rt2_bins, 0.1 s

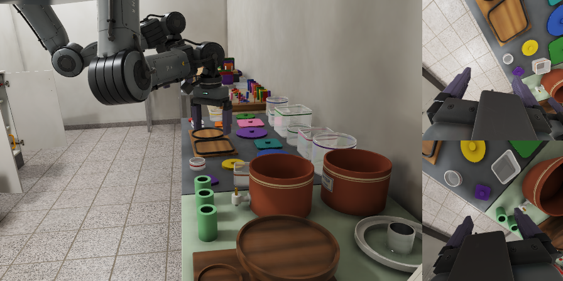R 264 -290 200, 0 0 -100, 0 -100 0, 94. L 388 -61 287, 0 0 -100, 0 -100 0, 94. Base. Camera -481 -813 488, 77 54 -34, 57 -82 -4

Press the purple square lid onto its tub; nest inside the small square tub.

0 128 128 128 128 128 128 0 128 128 128 128 128 128 0 129 139 115
